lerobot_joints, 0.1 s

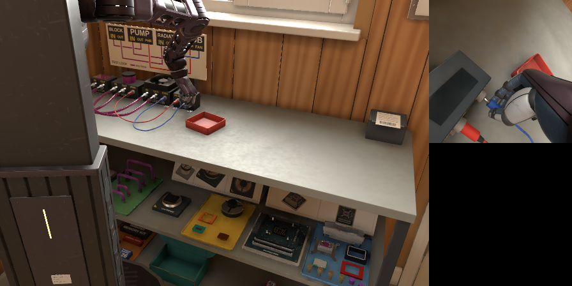R joints 76 41 -119 66 -96 65 -29, 500 -321 42, 17 29 -94, -45 -82 -34, 7, tips 13 28 105, 20 48 106, 5 48 105, -8 36 47, -18 35 43. Torso joints 732. Base. Camera -840 -321 592, 88 -8 -48, -8 -100 2
{"j1.pos": 75.7, "j2.pos": 41.4, "j3.pos": -119.2, "j4.pos": 66.4, "j5.pos": -95.6, "j6.pos": 64.9, "j7.pos": -29.0, "grip.pos": 9, "thumb_x.pos": 13.2, "thumb_y.pos": 27.9, "thumb_z.pos": 104.9, "index_x.pos": 19.9, "index_y.pos": 47.9, "index_z.pos": 106.0, "middle_x.pos": 4.7, "middle_y.pos": 47.9, "middle_z.pos": 104.8, "ring_x.pos": -8.5, "ring_y.pos": 36.3, "ring_z.pos": 47.3, "little_x.pos": -18.3, "little_y.pos": 35.2, "little_z.pos": 42.9, "t1.pos": 731.8, "forward.pos": 0.0, "left.pos": 0.0, "turn_left.pos": 0.0}

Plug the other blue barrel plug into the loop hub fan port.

{"j1.pos": 75.8, "j2.pos": 41.4, "j3.pos": -119.5, "j4.pos": 66.4, "j5.pos": -96.5, "j6.pos": 64.3, "j7.pos": -28.8, "grip.pos": 0, "thumb_x.pos": 15.8, "thumb_y.pos": 46.3, "thumb_z.pos": 98.1, "index_x.pos": 17.8, "index_y.pos": 37.0, "index_z.pos": 101.9, "middle_x.pos": 4.6, "middle_y.pos": 39.9, "middle_z.pos": 101.2, "ring_x.pos": -8.7, "ring_y.pos": 35.7, "ring_z.pos": 46.8, "little_x.pos": -17.9, "little_y.pos": 34.8, "little_z.pos": 42.9, "t1.pos": 731.8, "forward.pos": 0.0, "left.pos": -0.1, "turn_left.pos": 0.0}
